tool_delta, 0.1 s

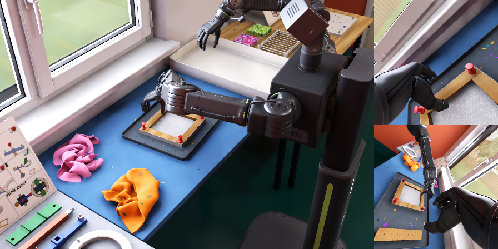R 77 916 1719, -14 99 -4, -82 -14 -56, 43, tips 13 11 105, 18 67 106, 3 67 105, -10 67 102, -23 69 92. L -147 1134 1584, 0 100 0, 87 0 -50, 54, tips 12 -6 105, 18 -72 106, 3 -73 105, -10 -73 102, -24 -74 91. Base. Camera 1193, -1 61 79, 100 1 0

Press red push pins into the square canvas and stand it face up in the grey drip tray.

R501501501500500500501t500500500i500500500m500500500r500500500l500500500 L498500500500500500501t500500500i500500500m500500500r500500500 B500500500
